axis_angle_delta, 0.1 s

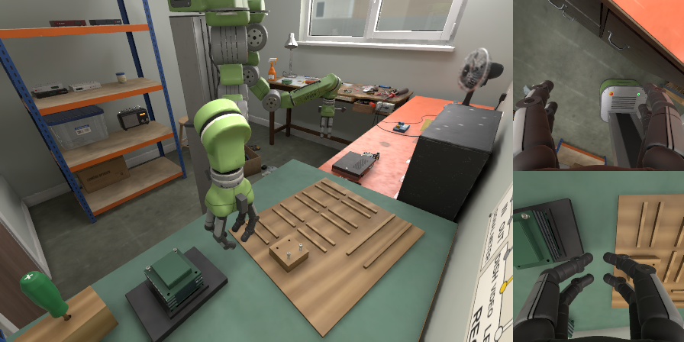R 211 -685 976, -1 0 -100, 65 76 -1, 14, tips 19 -15 146, 18 15 147, -18 15 147, -18 -15 146. L 449 250 846, 0 0 -100, 0 -100 0, 126, tips 18 74 147, 18 -74 147, -18 -74 147, -18 74 147. Base. Camera 349 -1036 1378, -19 82 -54, 98 21 -3

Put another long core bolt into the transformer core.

right position: 5.7 3.0 -0.5; rotation: 0.01 -0.03 -1.00 15.5; gripper: 1.4; index: 0.0 0.0 0.0; middle: 0.0 0.0 0.0; ring: 0.0 0.0 0.0
left position: 0.0 0.0 0.0; rotation: -0.93 -0.29 0.23 0.1
base: 0.0 0.0 0.0
